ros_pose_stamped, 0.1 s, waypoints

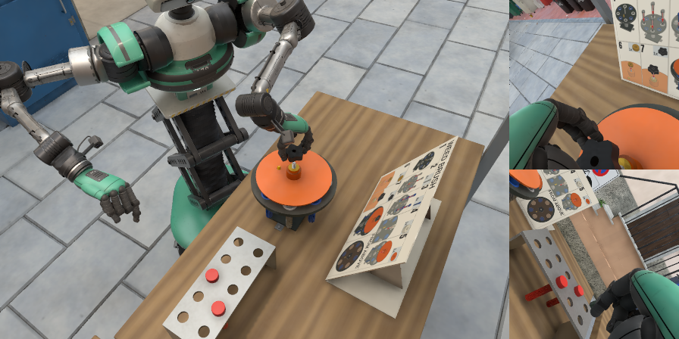R 475 -397 252, 48 -7 -87, 68 66 32, 27, tips 15 18 124, 15 76 125, 7 44 74, -10 40 66, -21 39 60. L 542 42 260, -1 -2 -100, -2 -100 2, 42, tips 15 -18 124, 24 -75 125, 6 -75 125, -10 -42 56, -22 -42 51. Base. Camera 1066 -374 966, -57 32 -76, 54 84 -5
right_pose: {position: {x: 0.4748, y: -0.3974, z: 0.2522}, orientation: {x: 0.406, y: 0.879, z: 0.069, w: 0.242}}
right_gripper: {position: 0.0267}
right_thumb: {thumb_x: 0.0153, thumb_y: 0.0180, thumb_z: 0.1242}
right_index: {index_x: 0.0152, index_y: 0.0755, index_z: 0.1252}
right_middle: {middle_x: 0.0066, middle_y: 0.0437, middle_z: 0.0737}
right_ring: {ring_x: -0.0096, ring_y: 0.0401, ring_z: 0.0660}
right_little: {little_x: -0.0210, little_y: 0.0387, little_z: 0.0600}
left_pose: {position: {x: 0.5425, y: 0.0419, z: 0.2605}, orientation: {x: 1.000, y: -0.012, z: -0.005, w: 0.010}}
left_gripper: {position: 0.0424}
left_thumb: {thumb_x: 0.0151, thumb_y: -0.0179, thumb_z: 0.1244}
left_index: {index_x: 0.0237, index_y: -0.0753, index_z: 0.1255}
left_middle: {middle_x: 0.0059, middle_y: -0.0752, middle_z: 0.1250}
left_ring: {ring_x: -0.0101, ring_y: -0.0421, ring_z: 0.0562}
left_little: {little_x: -0.0218, little_y: -0.0415, little_z: 0.0512}
base: {forward: 0.0000, left: 0.0000, turn_left: 0.000}

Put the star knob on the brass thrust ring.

right_pose: {position: {x: 0.4748, y: -0.3962, z: 0.2522}, orientation: {x: 0.406, y: 0.880, z: 0.069, w: 0.238}}
right_gripper: {position: 0.0278}
right_thumb: {thumb_x: 0.0151, thumb_y: 0.0178, thumb_z: 0.1242}
right_index: {index_x: 0.0152, index_y: 0.0760, index_z: 0.1252}
right_middle: {middle_x: 0.0067, middle_y: 0.0435, middle_z: 0.0732}
right_ring: {ring_x: -0.0097, ring_y: 0.0401, ring_z: 0.0658}
right_little: {little_x: -0.0207, little_y: 0.0386, little_z: 0.0601}
left_pose: {position: {x: 0.5405, y: 0.0451, z: 0.2438}, orientation: {x: 1.000, y: -0.014, z: -0.004, w: 0.006}}
left_gripper: {position: 0.0282}
left_thumb: {thumb_x: 0.0163, thumb_y: -0.0374, thumb_z: 0.1206}
left_index: {index_x: 0.0225, index_y: -0.0647, index_z: 0.1236}
left_middle: {middle_x: 0.0058, middle_y: -0.0655, middle_z: 0.1224}
left_ring: {ring_x: -0.0096, ring_y: -0.0409, ring_z: 0.0571}
left_little: {little_x: -0.0212, little_y: -0.0406, little_z: 0.0520}
base: {forward: -0.0001, left: 0.0005, turn_left: 0.000}
